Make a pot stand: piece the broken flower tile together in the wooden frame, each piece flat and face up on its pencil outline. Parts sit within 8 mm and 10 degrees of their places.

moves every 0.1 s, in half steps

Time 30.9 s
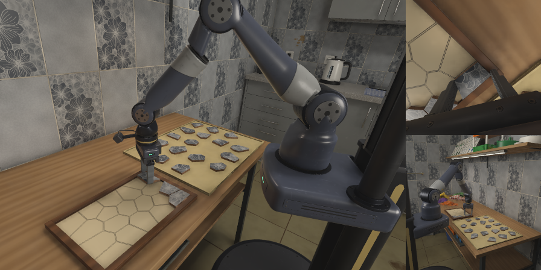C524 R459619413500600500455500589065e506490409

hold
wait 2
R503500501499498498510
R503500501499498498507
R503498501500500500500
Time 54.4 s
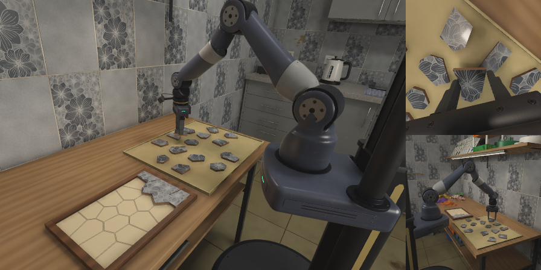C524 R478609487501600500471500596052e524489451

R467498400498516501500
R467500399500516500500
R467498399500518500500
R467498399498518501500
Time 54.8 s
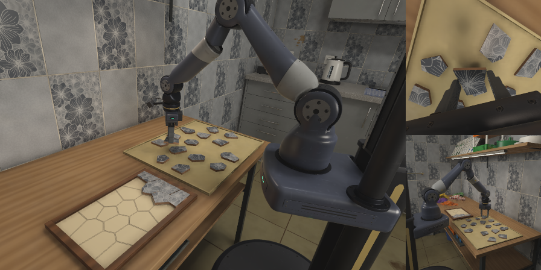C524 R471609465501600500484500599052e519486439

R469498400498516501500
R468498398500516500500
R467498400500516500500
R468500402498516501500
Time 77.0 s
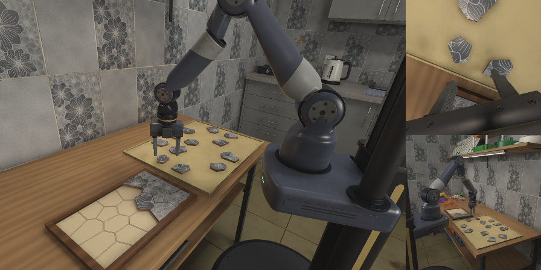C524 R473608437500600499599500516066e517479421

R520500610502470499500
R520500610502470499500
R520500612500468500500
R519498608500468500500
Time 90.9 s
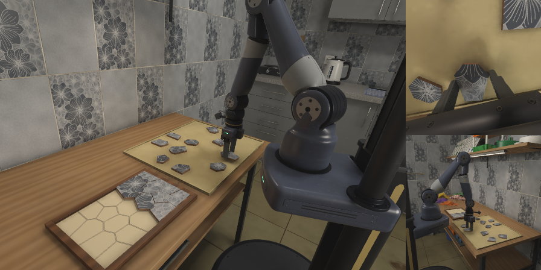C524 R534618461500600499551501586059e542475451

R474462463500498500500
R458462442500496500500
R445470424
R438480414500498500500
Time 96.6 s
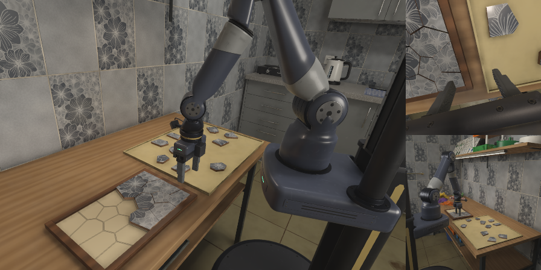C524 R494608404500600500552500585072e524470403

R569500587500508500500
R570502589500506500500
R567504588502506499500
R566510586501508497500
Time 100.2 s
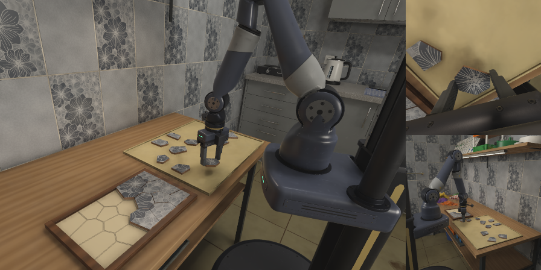C524 R512611430501600500580499560062e530470424

R433486436498536501500
R431490435498536501500
R431494435498534501500
R431498435500536500500
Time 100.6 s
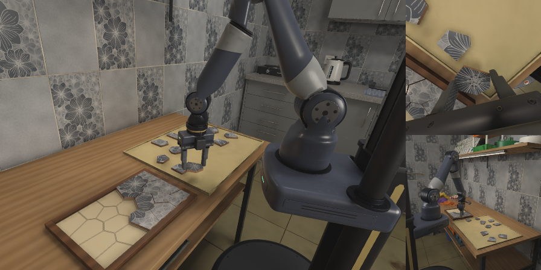C524 R496609416501600500593499536062e526470413

R431500435500536500500
R431498437499534503500
R431498437499534503500
R431498437498536501500
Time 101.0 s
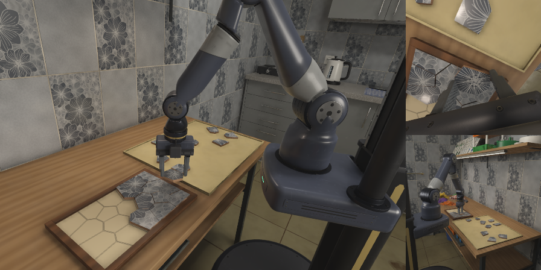C524 R482609404501600500599499514062e520474403

R432500439500536500500
R431500437500536500500
R431502437498534501500
R431504437499536503500
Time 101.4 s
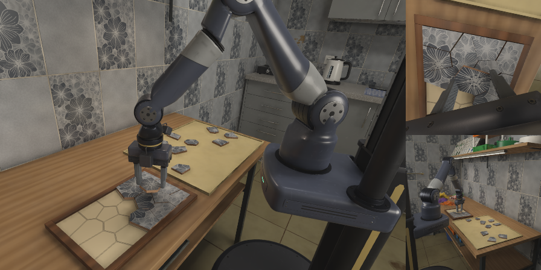C524 R465610388501600500599499484062e514480395

R435510440501536502500
R442514445500534500500
R457520460498532501500
R474520477499530503500
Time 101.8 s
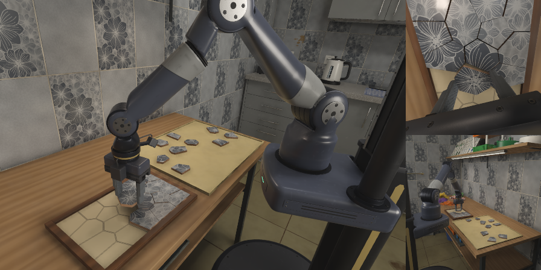C524 R454614378501600500591499459062e508489388

R490512492501518502500
hold
hold
R503498501
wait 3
R503498503
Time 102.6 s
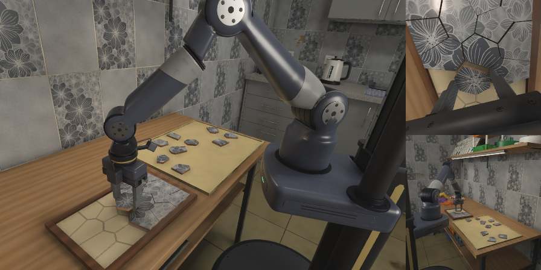C524 R453615377501600501589500455062e507491387

hold
hold
hold
R501502502
R501508502
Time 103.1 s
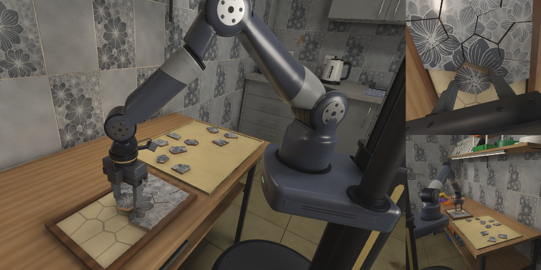C524 R453615377501600501589500455062e506491387

R501514502
R503514501
R505508502
R508502503
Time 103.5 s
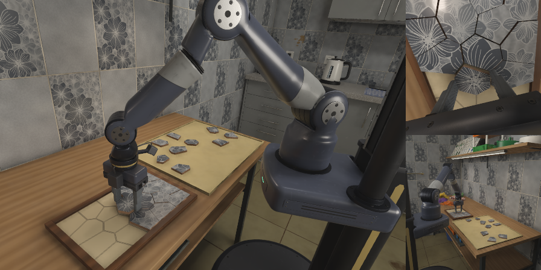C524 R453618377501600501589500455062e505493387

hold
R503498503
hold
hold
R501498502498500501510
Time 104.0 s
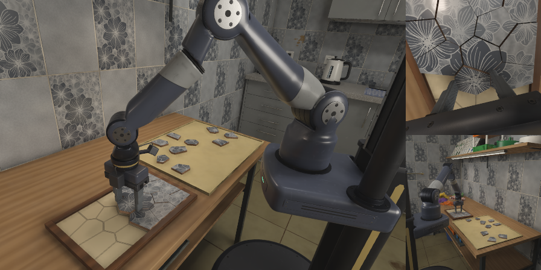C524 R454618378501600500589500455062e505493387

R501498502498500501507
hold
hold
R503496501
R504486505
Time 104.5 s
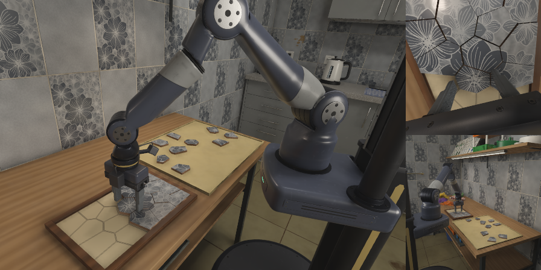C524 R454618378500600500589499455069e505493388

R510474513
R521464532500502500500
R535464552500502500513
R549470572
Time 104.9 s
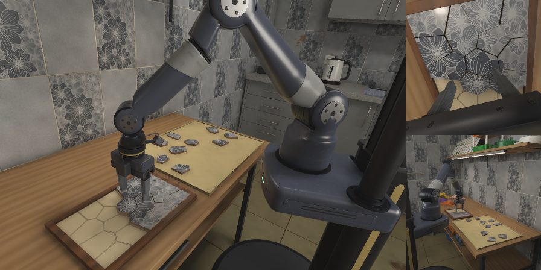C524 R458612384500600500589500454074e510486392

R560478587
R563486594
R563492594
R562496592
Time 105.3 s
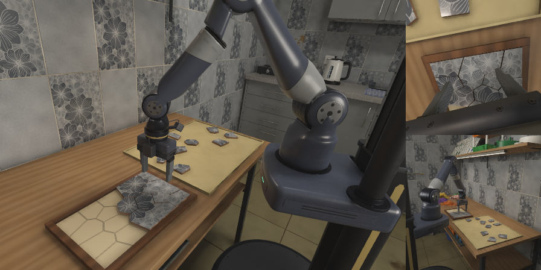C524 R471609403500600499589500454082e516478403

R562498592
R563500594
R563500594
R563500594
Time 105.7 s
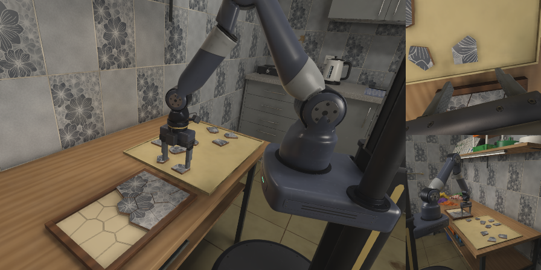C524 R484608423500600499589500454082e522474415

R563500594
R560500593502502499500
R561498595
R563498594
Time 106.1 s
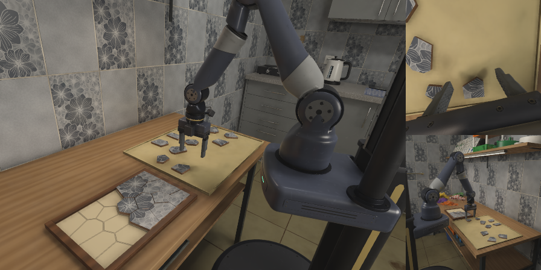C524 R497608444500600499588500453082e528472428

R563500594
R563500594
R561500591
R563500594
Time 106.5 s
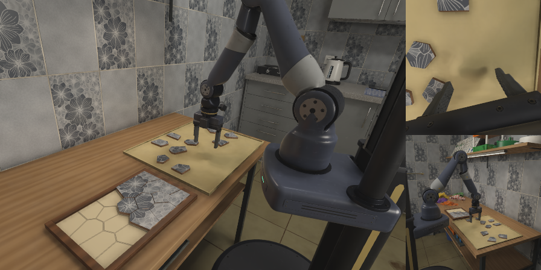C524 R511608464500600499588500453082e537472441

R563500594
R563498594
R562498592499502498500
R561500595
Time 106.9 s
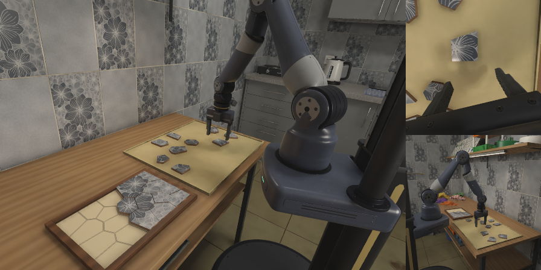C524 R523608481500600499588500453082e546474452

R560504593
R562506592
R561512591
R555522581
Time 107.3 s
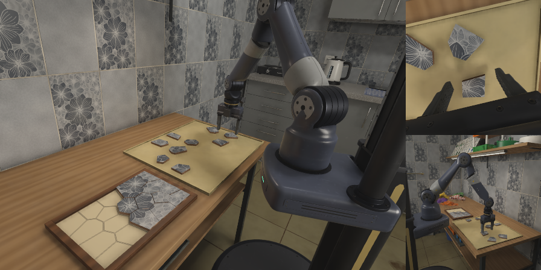C524 R537610504500600498588499453082e555479463

R546530567
R529534544
R514532522
R503518507
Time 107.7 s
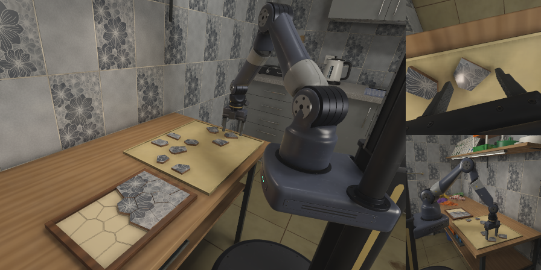C524 R544617514500600498588499453082e558487472

hold
R500498500
hold
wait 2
R498498496
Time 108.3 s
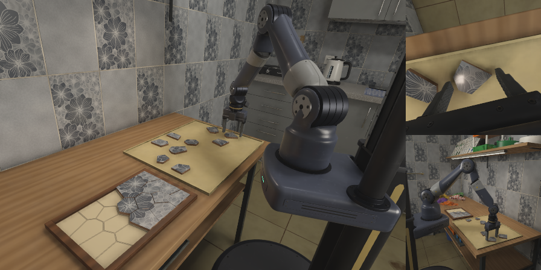C524 R545618515500600499588499452082e558488472

hold
hold
hold
R501508497
R501516497
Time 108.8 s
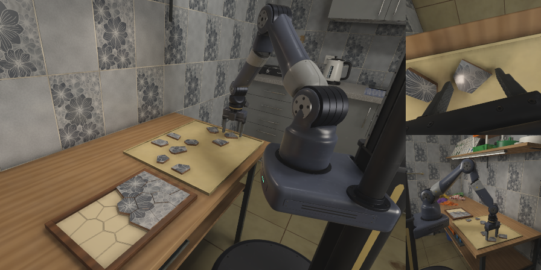C524 R544619515500600499588499452082e558488472

R501512497500502500500
R499504498
hold
hold
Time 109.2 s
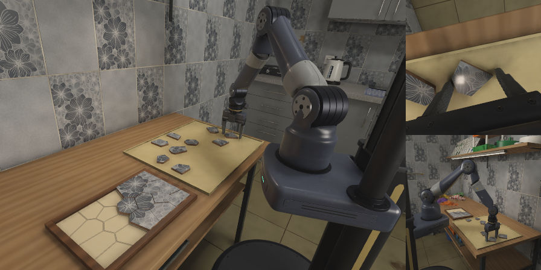C524 R544620514500600499588499452082e557489473

R502498499500500500485
hold
hold
hold
